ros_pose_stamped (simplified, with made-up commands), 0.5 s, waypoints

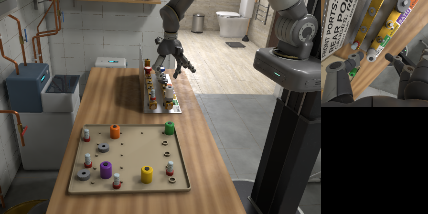R 468 -256 162, -2 -2 -100, -95 -31 3, 60, tips 0 -43 175, 30 125 157, 0 41 178, -30 125 157. Base. Camera 891 944 677, -28 -84 -47, -96 28 6
pose: {position: {x: 0.4678, y: -0.2556, z: 0.1619}, orientation: {x: 0.810, y: -0.586, z: -0.004, w: 0.013}}
gripper: {position: 0.0601}
thumb: {thumb_x: 0.0000, thumb_y: -0.0426, thumb_z: 0.1754}
index: {index_x: 0.0303, index_y: 0.1250, index_z: 0.1566}
middle: {middle_x: 0.0000, middle_y: 0.0408, middle_z: 0.1777}
ring: {ring_x: -0.0303, ring_y: 0.1249, ring_z: 0.1569}
base: {forward: 0.0000, left: 0.0000, turn_left: 0.000}

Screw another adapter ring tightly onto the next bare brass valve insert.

pose: {position: {x: 0.5950, y: -0.1116, z: 0.1452}, orientation: {x: 0.808, y: -0.590, z: -0.005, w: 0.009}}
gripper: {position: 0.0603}
thumb: {thumb_x: 0.0000, thumb_y: -0.0421, thumb_z: 0.1756}
middle: {middle_x: 0.0000, middle_y: 0.0402, middle_z: 0.1778}
ring: {ring_x: -0.0303, ring_y: 0.1248, ring_z: 0.1571}
base: {forward: -0.0002, left: 0.0000, turn_left: 0.000}
